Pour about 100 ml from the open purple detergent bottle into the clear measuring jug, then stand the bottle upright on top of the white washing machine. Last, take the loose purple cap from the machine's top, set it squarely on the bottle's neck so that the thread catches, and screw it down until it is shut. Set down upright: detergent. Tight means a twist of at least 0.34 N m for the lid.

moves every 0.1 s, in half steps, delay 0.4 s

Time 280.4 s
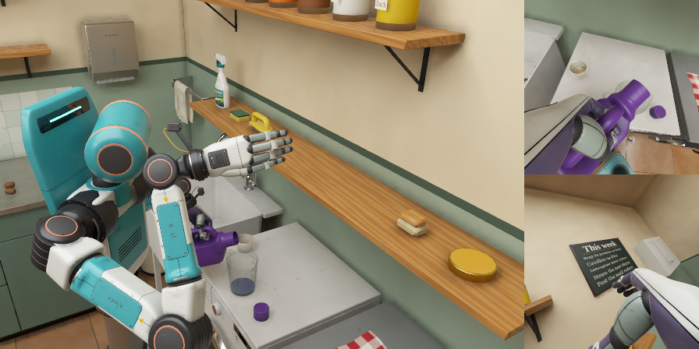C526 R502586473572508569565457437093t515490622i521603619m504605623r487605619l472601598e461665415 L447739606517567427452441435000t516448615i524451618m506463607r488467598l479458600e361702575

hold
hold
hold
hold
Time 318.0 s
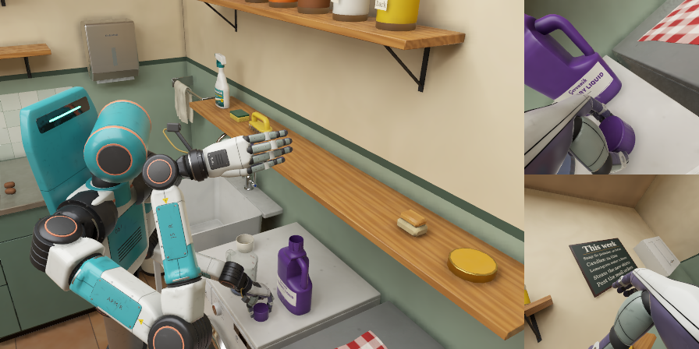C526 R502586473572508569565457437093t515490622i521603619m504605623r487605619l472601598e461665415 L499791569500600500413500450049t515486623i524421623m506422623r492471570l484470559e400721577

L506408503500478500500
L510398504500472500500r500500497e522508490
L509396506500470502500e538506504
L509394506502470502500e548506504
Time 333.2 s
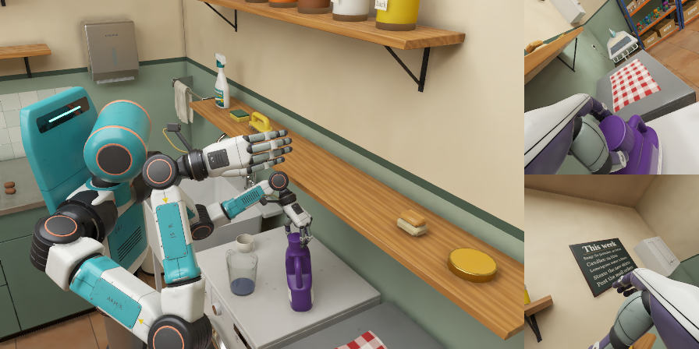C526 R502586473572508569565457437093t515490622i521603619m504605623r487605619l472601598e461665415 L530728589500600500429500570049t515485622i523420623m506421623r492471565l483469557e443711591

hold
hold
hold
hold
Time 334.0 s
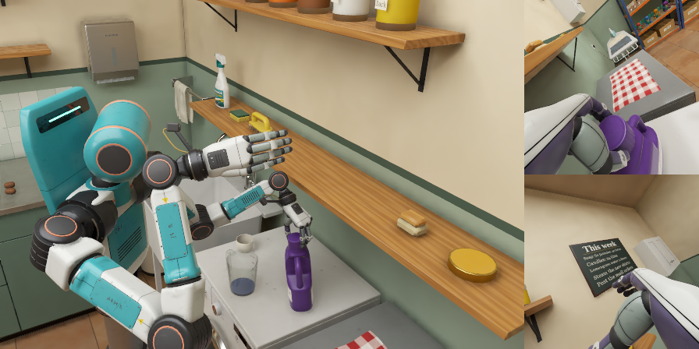C526 R502586473572508569565457437093t515490622i521603619m504605623r487605619l472601598e461665415 L530728589500600500429500570049t517485623i523420623m506422623r492471565l483469557e443711591

L493494495t503456480m500524493
L495488495
L497484495
L496478497
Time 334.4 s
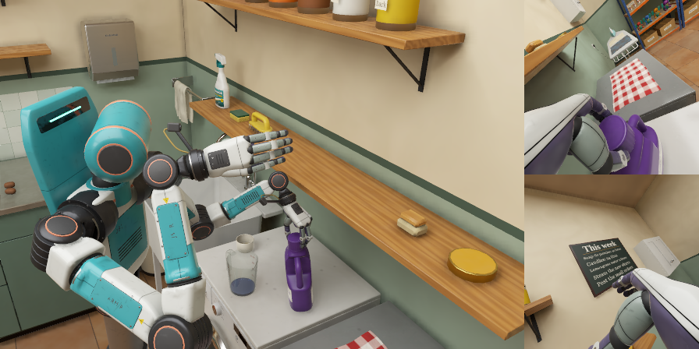C526 R502586473572508569565457437093t515490622i521603619m504605623r487605619l472601598e461665415 L530728589500600500429499570049t517485623i523420623m506422623r492471565l483469557e443711591

L496472499t503456481i498526495m499525491
hold
hold
hold
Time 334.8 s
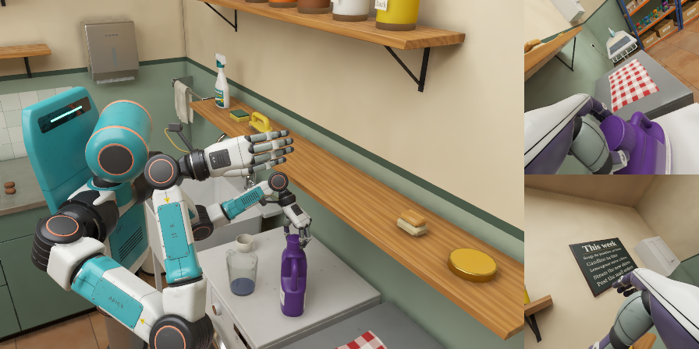C526 R502587473572508569565457437093t515490622i521603619m504605623r487605619l472601598e461665415 L529728588498600500429499570049t517485623i524420623m507421623r492471565l483469557e443712591

hold
hold
hold
hold
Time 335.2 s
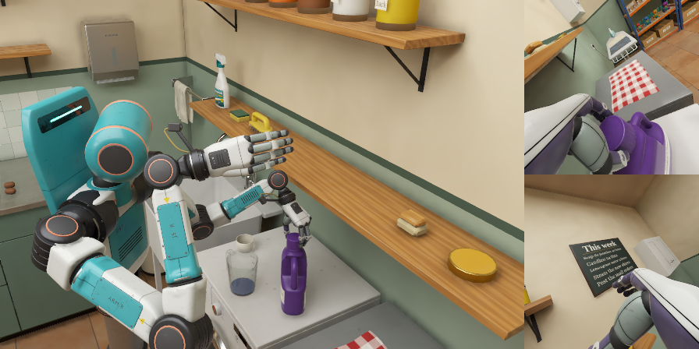C526 R502586473572508569565457437093t515490622i521603619m504605623r487605619l472601598e461665415 L529727588499600500429499570049t516485623i525420623m507421623r492471565l483469557e443711591

hold
hold
hold
hold
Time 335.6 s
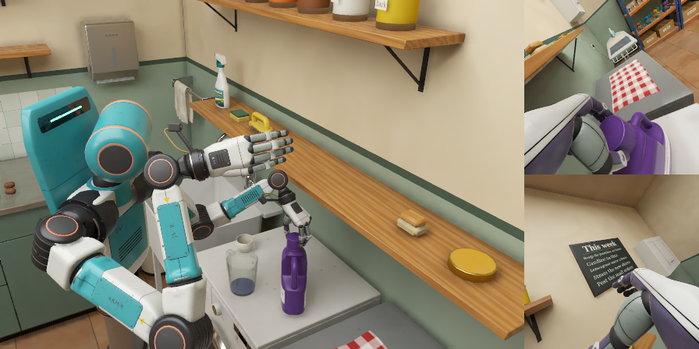C526 R502586473572508569565457437093t515490622i521603619m504605623r487605619l472601598e461665415 L529727588499600500429499570049t516485623i525420623m507421623r492471565l483469557e443711591

hold
hold
hold
L496486497
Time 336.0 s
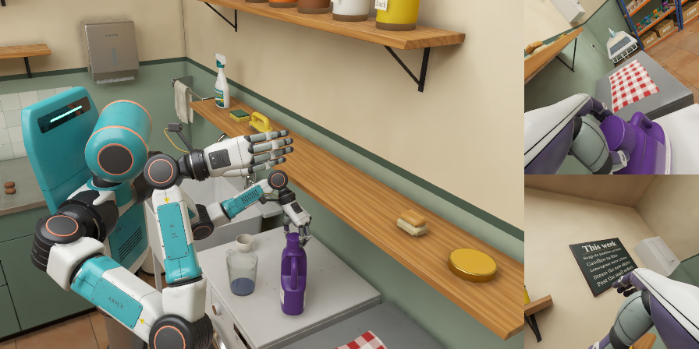C526 R502586473572508569565457437093t515490622i521603619m504605623r487605619l472601598e461665415 L529727588499600500429499570049t516485623i525420623m507421623r492471565l483469557e443711591

hold
hold
hold
hold
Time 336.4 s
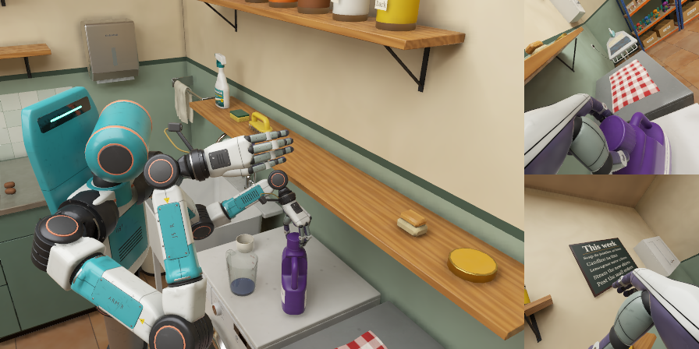C526 R502587473572508569565457437093t515490622i521603619m504605623r487605619l472601598e461665415 L529727588499600500429499570049t516485623i525420623m507421623r492471565l483469557e443711591

hold
hold
hold
hold
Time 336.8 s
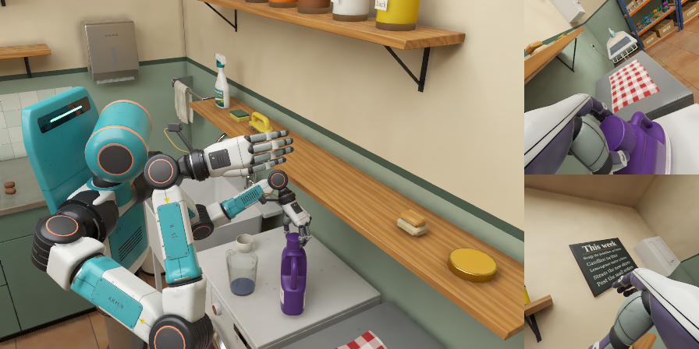C526 R502587473572508569565457437093t515490622i521603619m504605623r487605619l472601598e461665415 L529727588499600500429499570049t516485623i525420623m507421623r492471565l483469557e443711591

hold
hold
hold
hold
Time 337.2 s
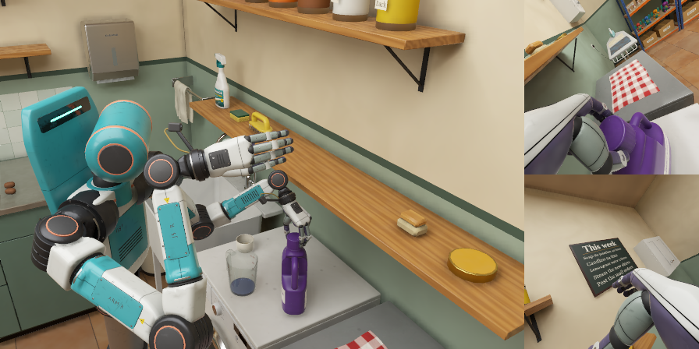C526 R502587473572508569565457437093t515490622i521603619m504605623r487605619l472601598e461665415 L529727588499600500429499570049t516485623i525420623m507421623r492471565l483469557e443711591

hold
hold
hold
hold
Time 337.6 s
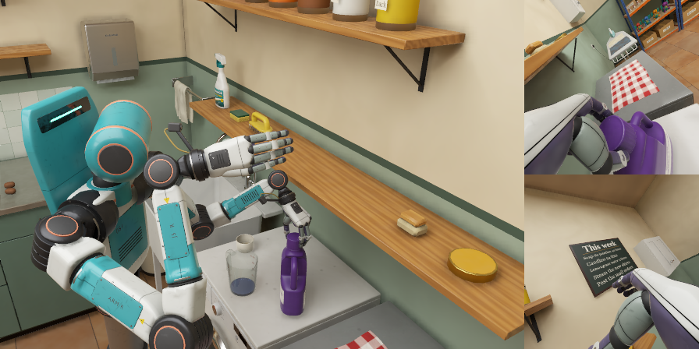C526 R502587473572508569565457437093t515490622i521603619m504605623r487605619l472601598e461665415 L529727588499600500429499570049t516485623i525420623m507421623r492471565l483469557e443711591

hold
hold
hold
hold
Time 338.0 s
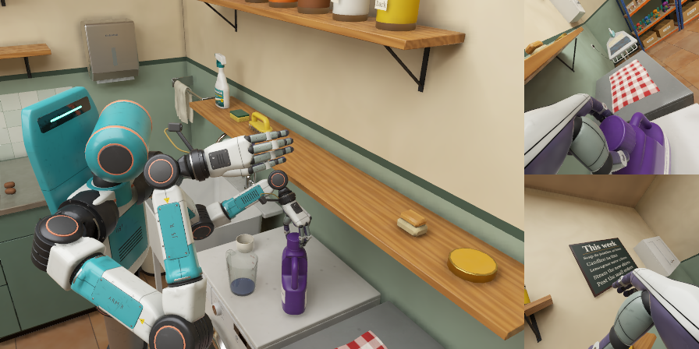C526 R502587473572508569565457437093t515490622i521603619m504605623r487605619l472601598e461665415 L529727588499600500429499570049t516485623i525420623m507421623r492471565l483469557e443711591

hold
hold
hold
hold
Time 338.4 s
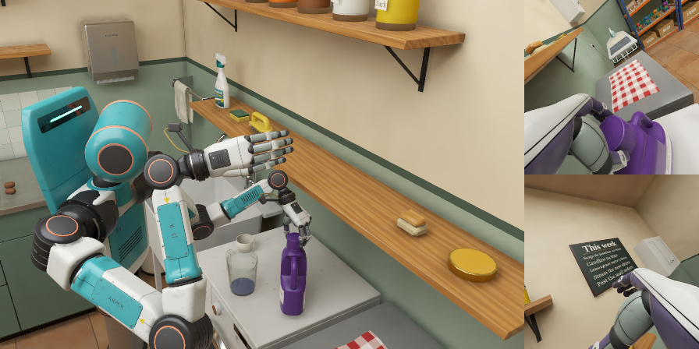C526 R502587473572508569565457437093t515490622i521603619m504605623r487605619l472601598e461665415 L529727588499600500429499570049t516485623i525420623m507421623r492471565l483469557e443711591

hold
hold
hold
hold
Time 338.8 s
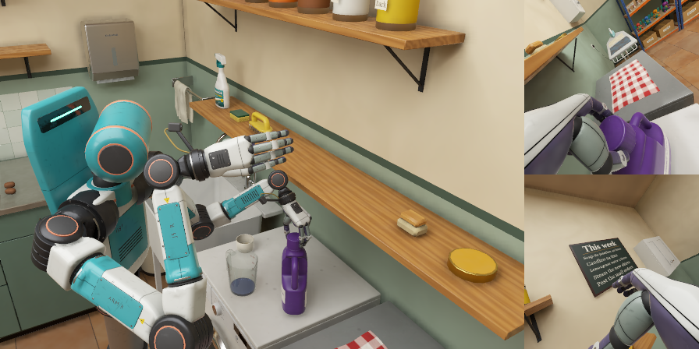C526 R502587473572508569565457437093t515490622i521603619m504605623r487605619l472601598e461665415 L529727588499600500429499570049t516485623i525420623m507421623r492471565l483469557e443711591

hold
hold
hold
hold
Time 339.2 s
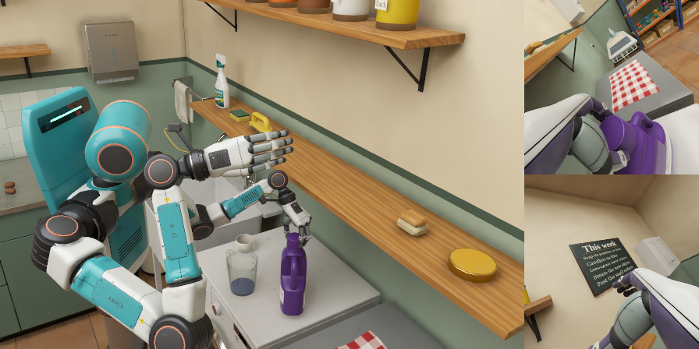C526 R502587473572508569565457437093t515490622i521603619m504605623r487605619l472601598e461665415 L529727588499600500429499570049t516485623i525420623m507421623r492471565l483469557e443711591

hold
hold
hold
hold
